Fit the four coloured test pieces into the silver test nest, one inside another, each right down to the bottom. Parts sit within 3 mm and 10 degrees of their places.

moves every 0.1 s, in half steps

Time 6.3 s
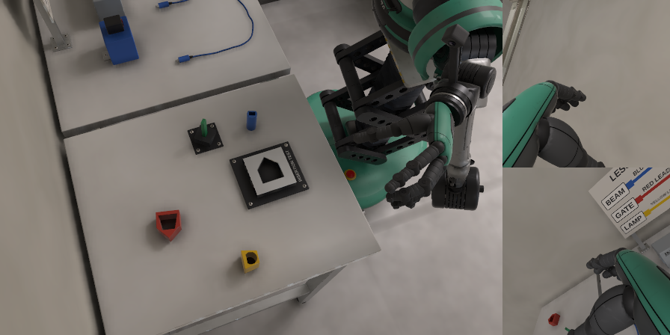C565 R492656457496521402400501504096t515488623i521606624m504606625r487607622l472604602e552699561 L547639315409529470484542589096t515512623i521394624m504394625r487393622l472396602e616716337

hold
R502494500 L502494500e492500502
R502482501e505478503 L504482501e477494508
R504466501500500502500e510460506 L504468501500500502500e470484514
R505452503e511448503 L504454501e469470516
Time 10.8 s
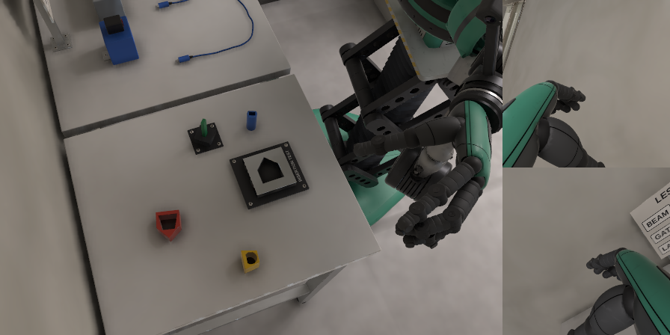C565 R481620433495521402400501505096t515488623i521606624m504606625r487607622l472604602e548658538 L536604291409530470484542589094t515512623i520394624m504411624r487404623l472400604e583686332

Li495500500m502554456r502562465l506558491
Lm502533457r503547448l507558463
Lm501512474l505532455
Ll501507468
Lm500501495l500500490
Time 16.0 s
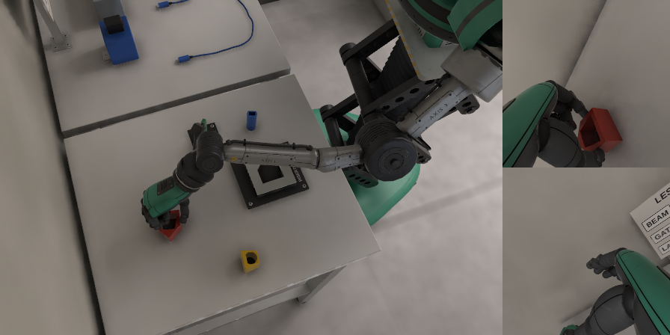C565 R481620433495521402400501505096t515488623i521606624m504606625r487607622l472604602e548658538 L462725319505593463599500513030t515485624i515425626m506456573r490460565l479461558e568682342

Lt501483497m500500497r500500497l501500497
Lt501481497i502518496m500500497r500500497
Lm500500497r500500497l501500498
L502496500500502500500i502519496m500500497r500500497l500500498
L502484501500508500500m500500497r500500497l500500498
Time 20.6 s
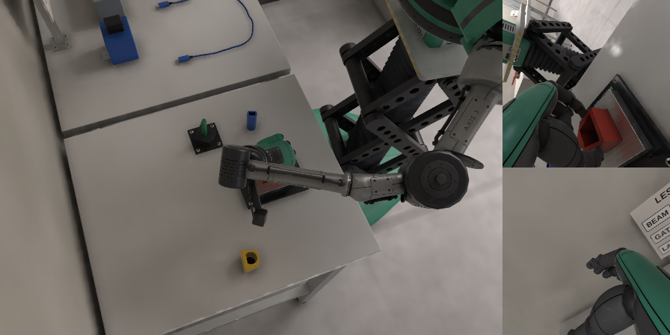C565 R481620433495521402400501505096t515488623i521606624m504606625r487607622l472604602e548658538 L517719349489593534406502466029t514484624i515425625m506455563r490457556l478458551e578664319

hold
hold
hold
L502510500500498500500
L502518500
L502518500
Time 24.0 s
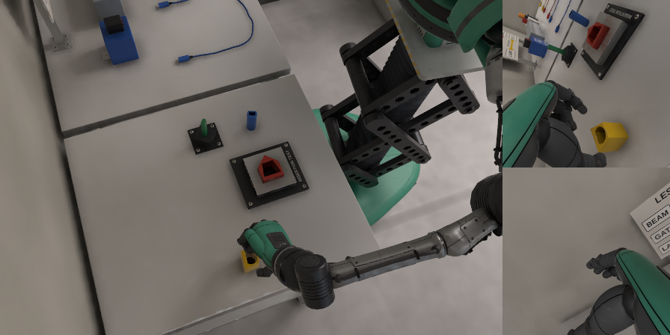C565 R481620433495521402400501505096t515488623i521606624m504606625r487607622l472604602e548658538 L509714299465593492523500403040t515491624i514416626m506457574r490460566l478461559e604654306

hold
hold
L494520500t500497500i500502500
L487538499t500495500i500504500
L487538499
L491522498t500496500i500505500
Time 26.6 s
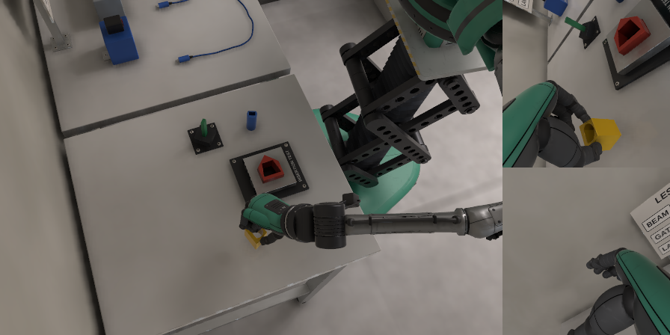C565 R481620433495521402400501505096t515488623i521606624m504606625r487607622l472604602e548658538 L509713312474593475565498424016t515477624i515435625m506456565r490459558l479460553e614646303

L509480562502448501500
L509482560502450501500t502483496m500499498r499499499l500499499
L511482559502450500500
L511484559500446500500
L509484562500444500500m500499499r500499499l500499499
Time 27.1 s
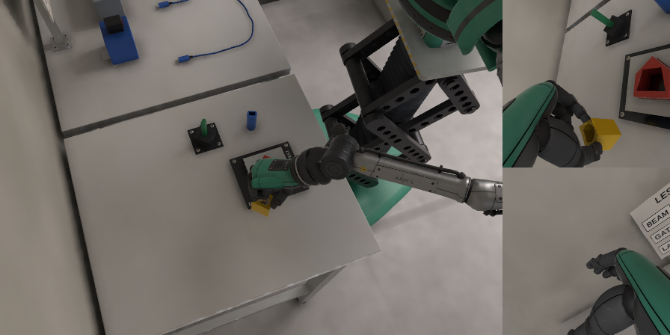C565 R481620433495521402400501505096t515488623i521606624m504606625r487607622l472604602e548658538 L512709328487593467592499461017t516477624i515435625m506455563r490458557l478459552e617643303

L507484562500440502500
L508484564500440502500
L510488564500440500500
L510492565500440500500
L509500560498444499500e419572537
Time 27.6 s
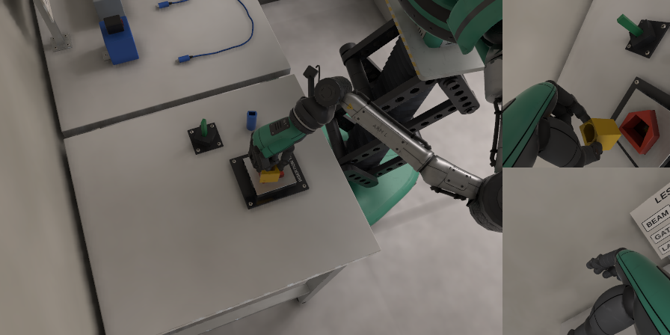C565 R481620433495521402400501505096t515488623i521606624m504606625r487607622l472604602e548658538 L515706344504594465599501513017t516477624i515435625m506455562r490458556l478458551e604658307

L508508548498454499500
L506514532500466498500
L504518517500478498500
L501514506
L500508502500496498500
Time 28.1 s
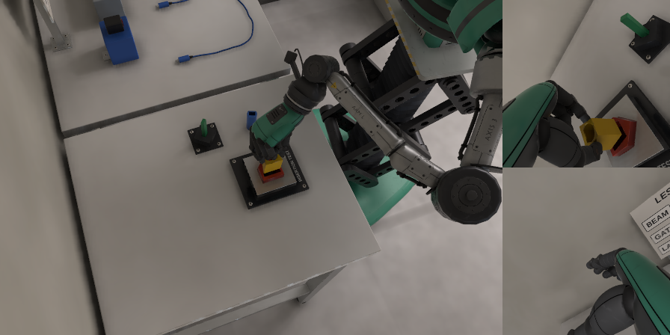C565 R481620433495521402400501505096t515488623i521606624m504606625r487607622l472604602e548658538 L516709350512593466594501534017t516477624i515435625m506455562r490458556l478458551e593668313

hold
hold
hold
L500504498498502499500
L501508498497504497500t500483496r500499500
L501508498497504497500
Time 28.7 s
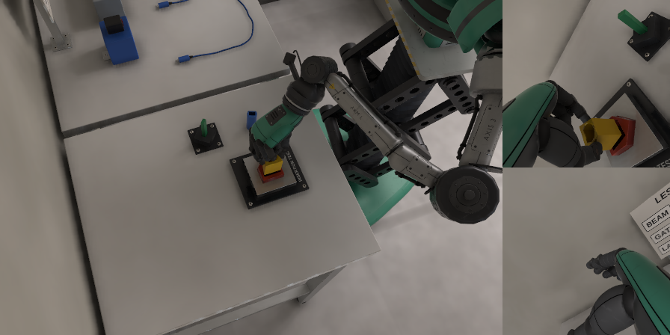C565 R481620433495521402400501505096t515488623i521606624m504606625r487607622l472604602e548658538 L516710350513593465594499534017t516477624i515435625m506455562r490457556l478458551e592668314

L500506500
L500506500
L500506500
L500506500
L500506502
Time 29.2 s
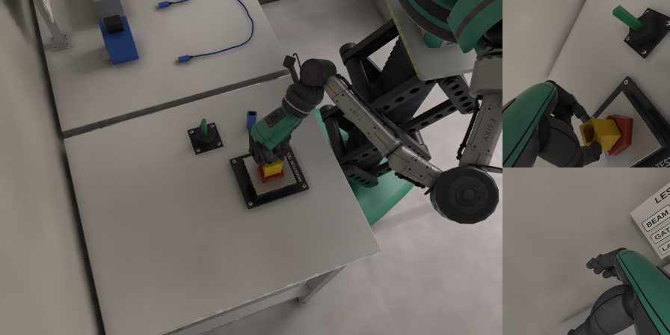C565 R481620433495521402400501505096t515488623i521606624m504606625r487607622l472604602e548658538 L516712350514592464594499533017t515477624i515435625m506455562r490457556l478458551e592668314

hold
L502504500
hold
hold
L501498498
L501494498
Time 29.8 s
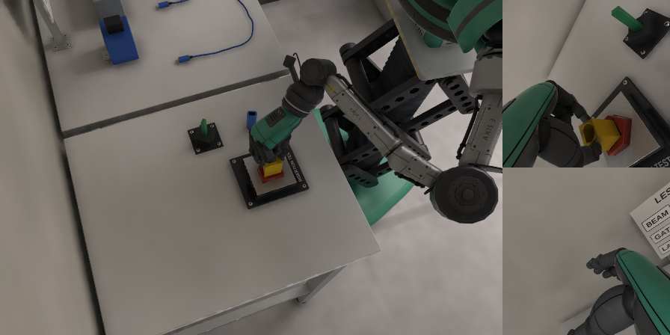C565 R481620433495521402400501505096t515488623i521606624m504606625r487607622l472604602e548658538 L516712350514592464594499533017t515477624i515435625m506455562r490457556l478458551e592669314

L500492498
L500490500
hold
hold
hold
L500502500500496500500
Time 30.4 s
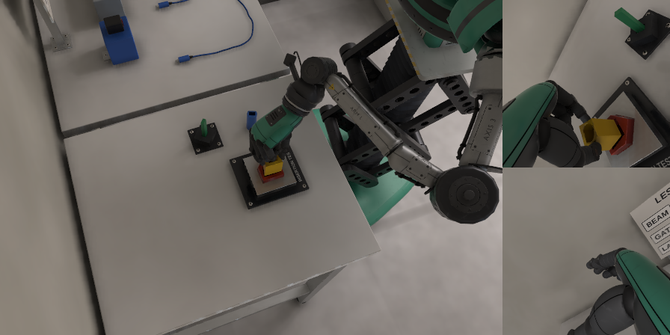C565 R481620433495521402400501505096t515488623i521606624m504606625r487607622l472604602e548658538 L516711350514592464594499533017t515477624i515435625m506455562r490457556l478458551e592668314

L500506500500494502500
L500506502
L500506502
L500506500
L500506500t502482496
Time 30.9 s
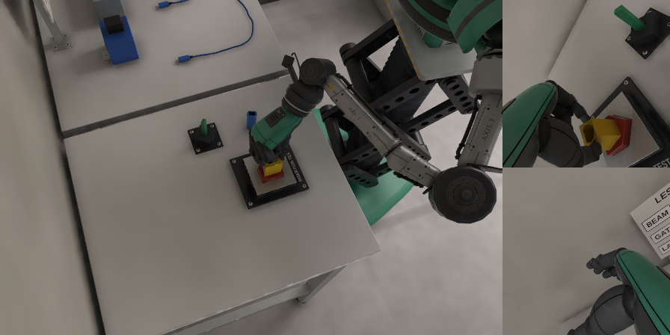C565 R481620433495521402400501505096t515488623i521606624m504606625r487607622l472604602e548658538 L516712350514593465594500535017t515477624i515435625m506455562r490457556l478458551e592669314

L500504500
hold
hold
hold
L500510500
L500522500
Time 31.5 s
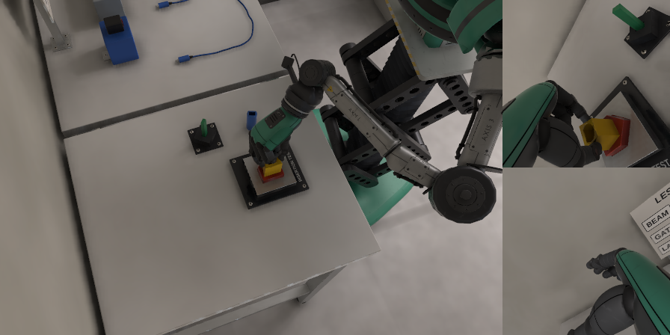C565 R481620433495521402400501505096t515488623i521606624m504606625r487607622l472604602e548658538 L516714350514593465594500535017t515477624i515435625m506455562r490457556l478458551e592670315

L500528500
L502528500
L502520500
L500510500
hold
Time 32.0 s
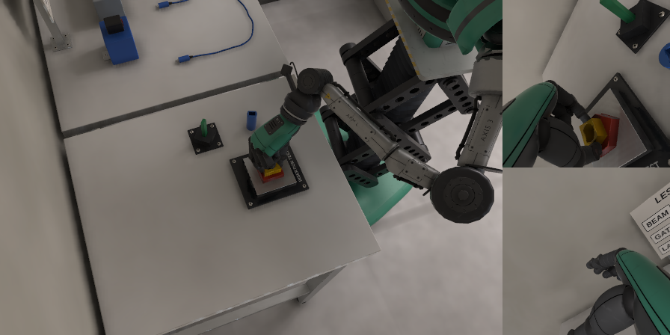C565 R481620433495521402400501505096t515488623i521606624m504606625r487607622l472604602e548658538 L516719350514593465594500535017t515477624i515435625m506455562r490457556l478458551e593671315

hold
hold
L500502500t501491498i501508498
Lt500501500i500501500
Li500499500
L502496500t500501500i500498500
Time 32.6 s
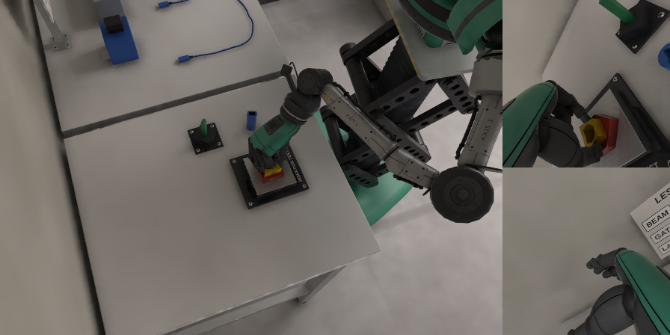C565 R481620433495521402400501505096t515488623i521606624m504606625r487607622l472604602e548658538 L516720350513593465594500535020t515479624i515434625m506455562r490457556l478458551e593671315

L500482500t500501500i500497500
L499466504500502500500t500502500i500498500
L492458535500512500500t500505500i500492500m500501504r500502503l501502502
L486462567500522500500t500503500m500502507r500503504l500501502
L481472589500528500500m500502507r500502506l500501504e450514531
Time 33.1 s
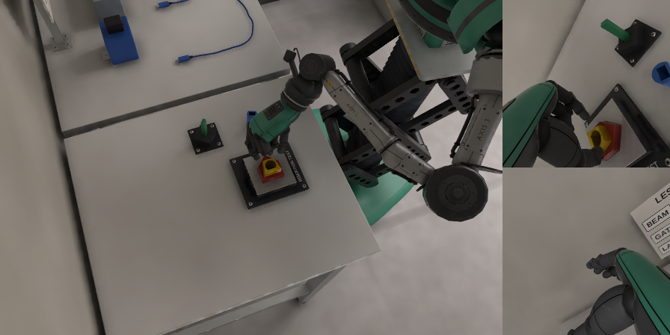C565 R481620433495521402400501505096t515488623i521606624m504606625r487607622l472604602e548658538 L514712357511593464596500528027t515483624i515426625m506456566r490459558l478459552e589672317

L478480594500528500500m500500507l500501503e447514536
L477488597500530500500m500500505l501502504e449516542
L478492594502528500500r500500502l501502503e451518543
L483498581502524501500r500500502l501501504
L485502564502520501500m500500501r500500502l500500502
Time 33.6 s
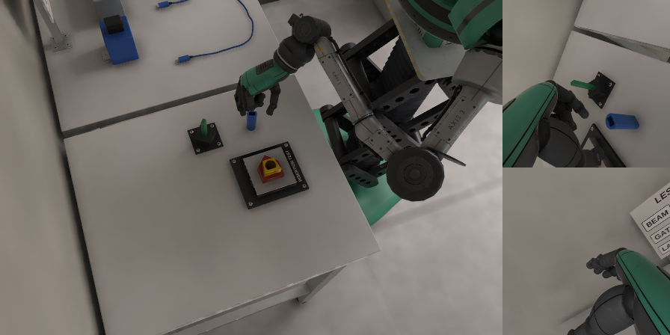C565 R481620433495521402400501505096t515488623i521606624m504606625r487607622l472604602e548658538 L508709380502593463600499503028t515483624i515424625m506457574r490460564l479461558e576676327

L491508537500514500500r500500502
L496510516l500500501
L499508502r500500501
L500504500502500501500
L500500500
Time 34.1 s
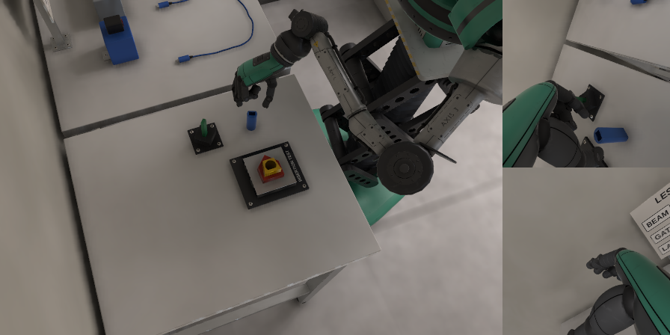C565 R481620433495521402400501505096t515488623i521606624m504606625r487607622l472604602e548658538 L507711386500593463600499497028t515483624i515424625m506457574r490460566l479461560e574677330

hold
hold
hold
L500520492t500495500i500505500
L500536484
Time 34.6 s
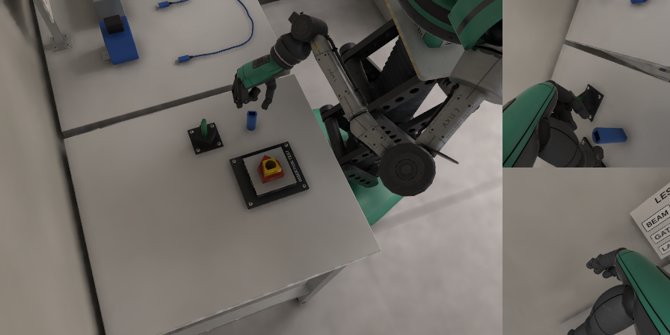C565 R481620433495521402400501505096t515488623i521606624m504606625r487607622l472604602e548658538 L506714384499593463600500497024t515481624i515427625m506457574r490460566l479461560e575677330

L500536484t500495500
L500522492t500496500i500504500
L501512496t500496500i500504500
Lt500496500i500504500
Lt500496500i500504500
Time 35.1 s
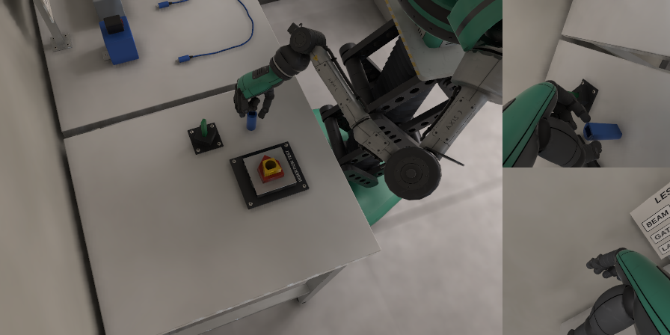C565 R481620433495521402400501505096t515488623i521606624m504606625r487607622l472604602e548658538 L506718383499593463600500497015t515475624i515432625m506457574r490460566l479461560e578678328

Lt500496500i500504500
Lt500496500i500504500
Lt500496500i500505500
Lt500499500i500501500
Lt500494498i501507498m500500499r500500499l500499499
L500498500500502500500t501487496i502512496m500500497r500500497l501500497
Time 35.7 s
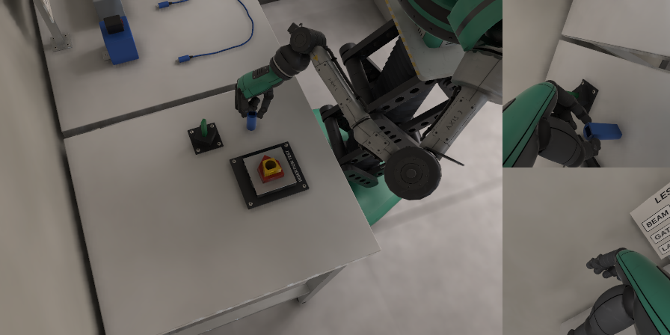C565 R481620433495521402400501505096t515488623i521606624m504606625r487607622l472604602e548658538 L507718383499593463600500497010t515471624i515436625m506457574r490460565l479461559e578678328

L500488500500506500500t502483495i503516495l501500497
L500478500500514500500m500500497r500500497l501500497
L502470500500532500500t501483495i502516495m500500497r500500497l501500497
L505466497500548500500m500500497
L506464492500556500500m500500497r500500497l500500498e534452446
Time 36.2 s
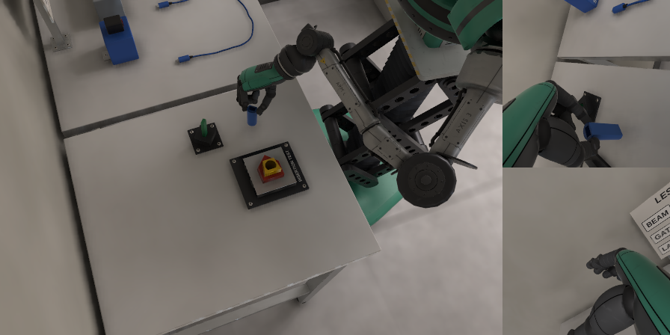C565 R481620433495521402400501505096t515488623i521606624m504606625r487607622l472604602e548658538 L507712382490593464596499471008t514470624i515437625m507457569r490460561l480461555e581674323

L508466490500558500500e538446447
L507468486502560500500t503483495m500500497r500499497l500499498
L506470482502560500500
L507472480502558500500m500500497l500499498
L509474477502558500500r499499498l500499499
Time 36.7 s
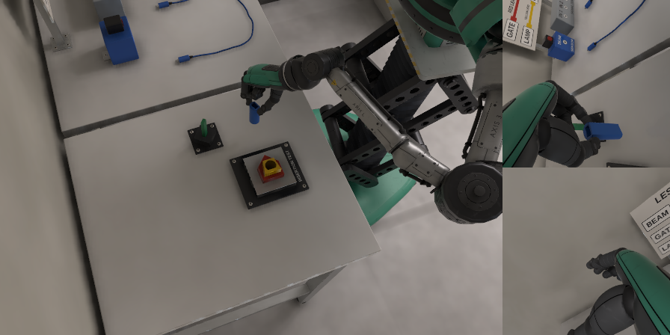C565 R481620433495521402400501505096t515488623i521606624m504606625r487607622l472604602e548658538 L508704379474593474568499427008t515470624i515437625m507456565r490459557l479460552e591661311

L510476473502560500500
L509478469502560500500m500499498r499499499l500499499
L508482467502558500500
L508486467502558500500
L510488465502560500500
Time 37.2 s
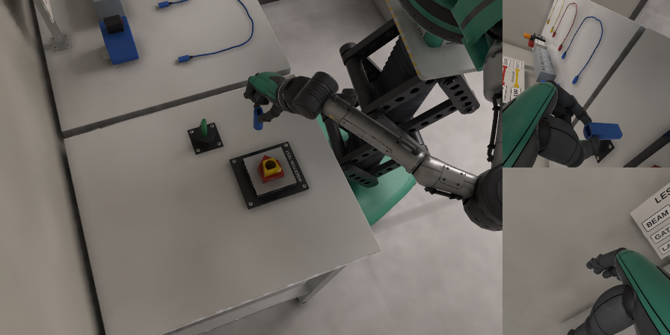C565 R481620433495521402400501505096t515488623i521606624m504606625r487607622l472604602e548658538 L510699372465593492521499402009t515470624i515437625m507455562r490458556l478459551e599652306

L510490465502560500500
L510492465500560500500
L508496465500560498500
L508498465500560498500
L508500465501560498500
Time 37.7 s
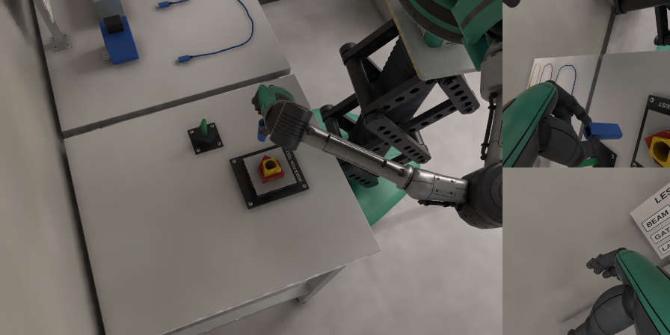C565 R481620433495521402400501505096t515488623i521606624m504606625r487607622l472604602e548658538 L513698363466593511469500405009t515470624i515437625m507455562r490458556l478459551e596653307

L510500465500560498500
L507502463500560498500
L508504465500558498500
L508506465498558499500e455502518
L508508467498560499500e455500519
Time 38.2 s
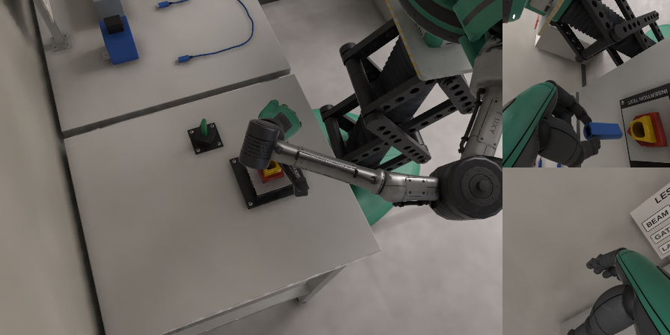C565 R481620433495521402400501505096t515488623i521606624m504606625r487607622l472604602e548658538 L515699355476593527425500434009t515470624i515437625m507455562r490458556l478459551e587655311

L506510467498560499500e456502521
L504512474498550499500
L504512483498540499500
L503512489498526499500
L503512495498514499500
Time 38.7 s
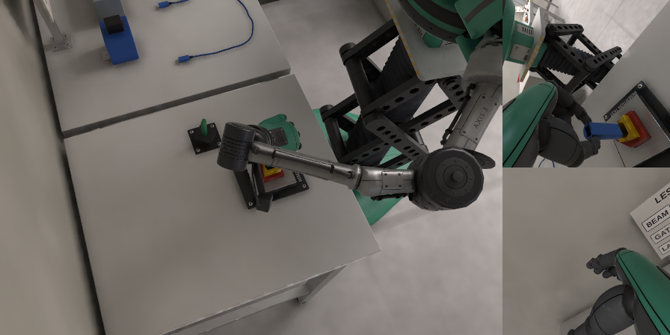C565 R481620433495521402400501505096t515488623i521606624m504606625r487607622l472604602e548658538 L517702350488594533407501464009t515470624i515437625m507455562r490458556l478459551e578656315

L502508500
hold
hold
hold
L500504500502496500500
L500506500504492499500
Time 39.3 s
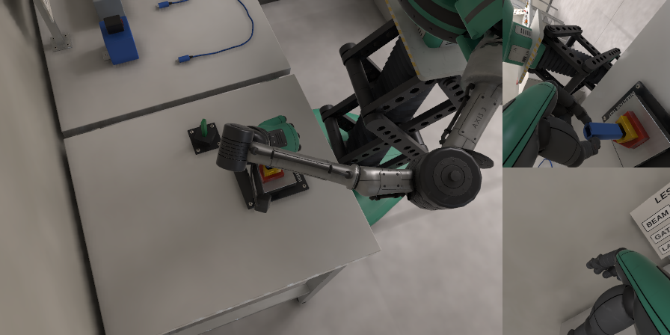C565 R481620433495521402400501505096t515488623i521606624m504606625r487607622l472604602e548658538 L517703350488593534407501464009t515470624i515437625m507455562r490458556l478459551e578657316

L502508500
L502506500
L500504500t501484495r500499500
L500504500
L500506502
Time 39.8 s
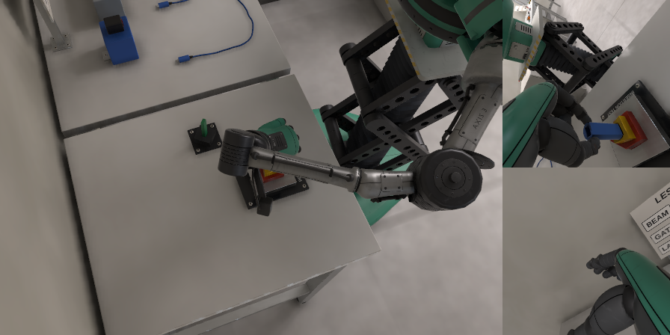C565 R481620433495521402400501505096t515488623i521606624m504606625r487607622l472604602e548658538 L517705350488593534407502462009t515470624i515437625m507455562r490457556l478459551e579657315

L500508502
hold
hold
hold
L502518500500496500500
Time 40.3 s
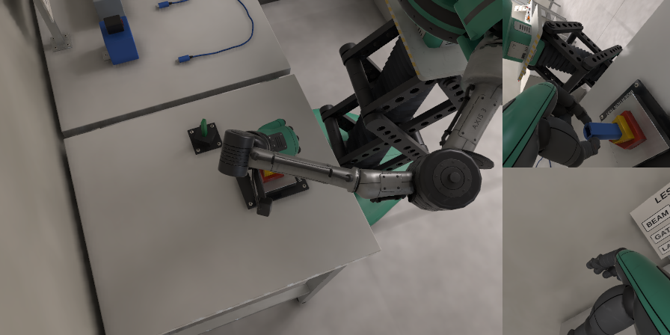C565 R481620433495521402400501505096t515488623i521606624m504606625r487607622l472604602e548658538 L517706350488593534408502462009t515470624i515437625m507455562r490457556l478459551e579658316

L501536498
L501546498
L500542500
L500530500
L500516502
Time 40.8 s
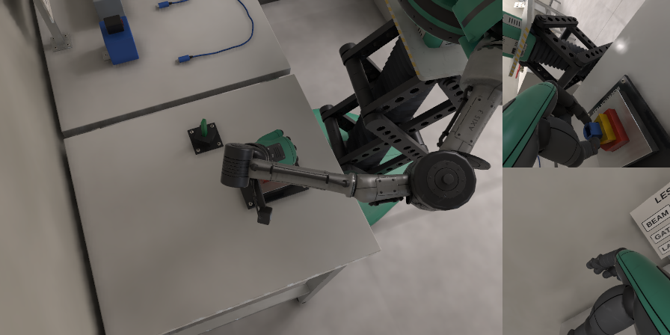C565 R481620433495521402400501505096t515488623i521606624m504606625r487607622l472604602e548658538 L517716349487593534408502461009t515470624i515437625m507455562r490457556l478459551e579661317

hold
hold
hold
L500500500t501492498i502508498
L500502500t499500500i500501500
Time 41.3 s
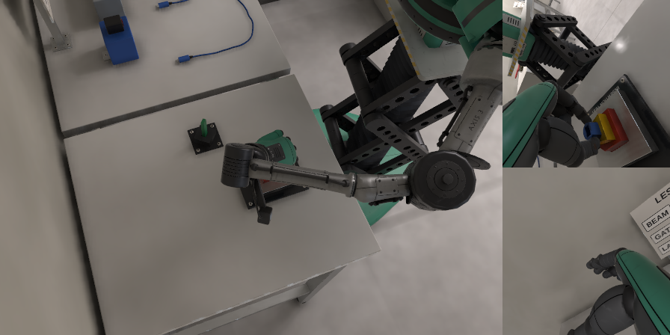C565 R481620433495521402400501505096t515488623i521606624m504606625r487607622l472604602e548658538 L517716350487593534408502461009t515471624i516437625m507455562r490457556l478459551e579661317

L500500500t500501500i500499500
L500496500t500501500i499498500
L500478500500498500500t501502500i500498500
L498462500500494500500t500502500i500498500
L490464509500474500500t500505500i500495500m500501504r500501502l500500502e513484486
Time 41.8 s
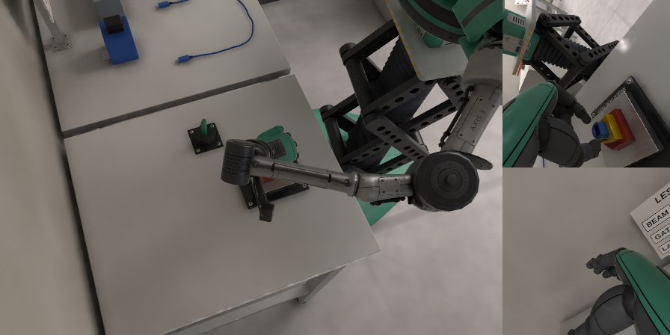C565 R481620433495521402400501505096t515488623i521606624m504606625r487607622l472604602e548658538 L517711350486593533410502457014t515474624i515433626m507455563r490457556l478459551e579660316

L482474519500452500500m500502507r500502506l500501503e521488484
L475484525502440500500m500502507r500500505l501502506e527496485
L471488526502438500500m499500506r500501503e527496485
L471490526502438500500m499499505r500500502l500500503
L472490528502438500500m500500502r500500502l500500502
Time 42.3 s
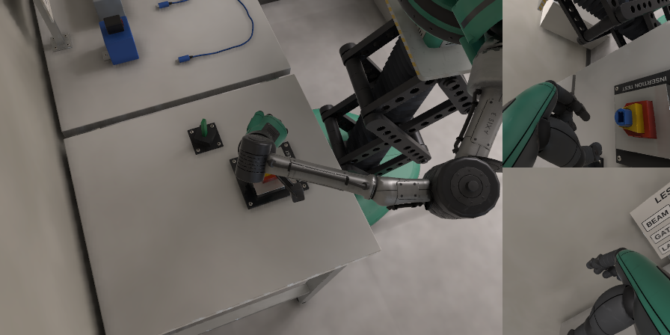C565 R481620433495521402400501505096t515488623i521606624m504606625r487607622l472604602e548658538 L509708356472593522444502417019t515477624i515429626m506457572r490459562l478460557e585658312

L470492528502436500500m500499502r500500502l500500502
L470492528502436501500r500500502
L470492528502438501500r500500502
L468492529502438501500m500500501l501500501
L468494529502438501500r500501501
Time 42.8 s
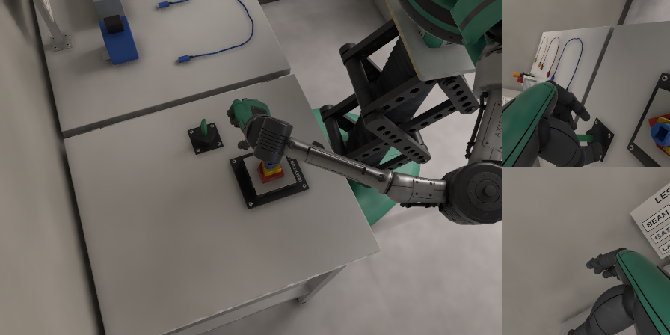C565 R481620433495521402400501505096t515488623i521606624m504606625r487607622l472604602e548658538 L501706362464593504497503400020t515478624i515429626m506457574r490459565l479461559e591658310

L468494529500438502500r500501501
L468494529500438502500
L466496529500438502500e488494503
L467496531502438501500
L467494531502438501500
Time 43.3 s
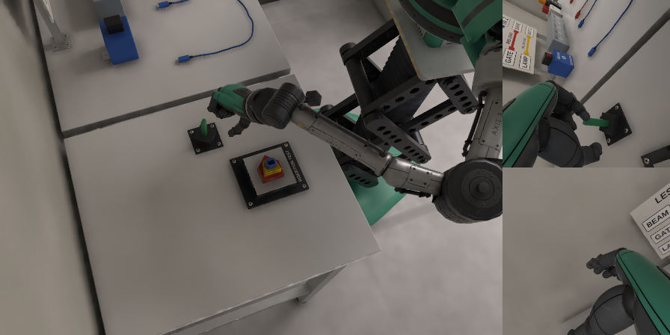C565 R481620433495521402400501505096t515488623i521606624m504606625r487607622l472604602e548658538 L492705369468593485550504413020t515478624i515429626m506457574r490460566l479461560e589657310

L466496529500438502500
L464496528499438502500
L462498528500436502500
L463498526501438504500
L468500522499446504500
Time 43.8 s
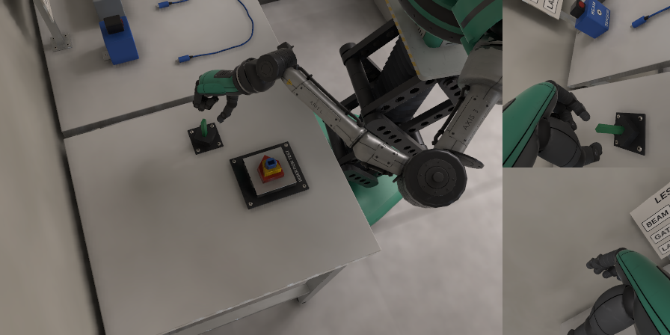C565 R481620433495521402400501505096t515488623i521606624m504606625r487607622l472604602e548658538 L483704375479593471588505452020t515478624i515429626m506457574r490460566l479461560e578664319

L475504517499458502500
L484508508498472500500
L490510502498484500500
hold
hold
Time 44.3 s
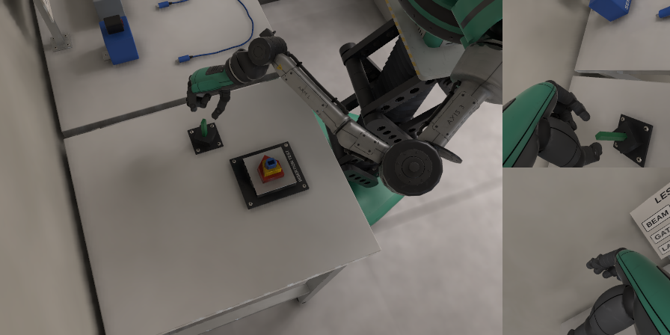C565 R481620433495521402400501505096t515488623i521606624m504606625r487607622l472604602e548658538 L480706376484593467595505469020t515478624i515429626m506457574r490460566l479461560e571668326

hold
L498520492500498500500t500495500i500506500
L494538485500496500500
L494538485i500506500
L496522491t500496500i500506500
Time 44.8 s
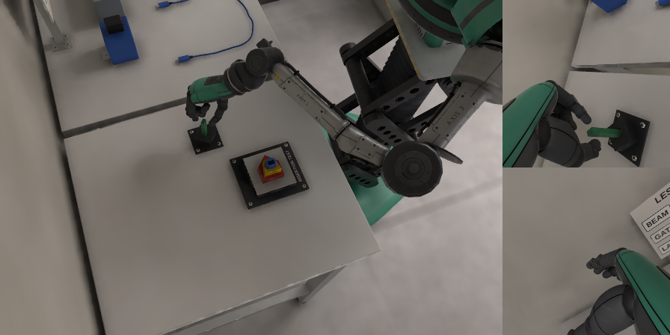C565 R481620433495521402400501505096t515488623i521606624m504606625r487607622l472604602e548658538 L479712374485593467595505470012t515473624i515435626m506457574r490460566l479461560e572669326

L499510496t500496500i500506500
Lt500496500i500506500
Lt500496500i501506500
Lt500496500i501506500
Lt500496500i501507500
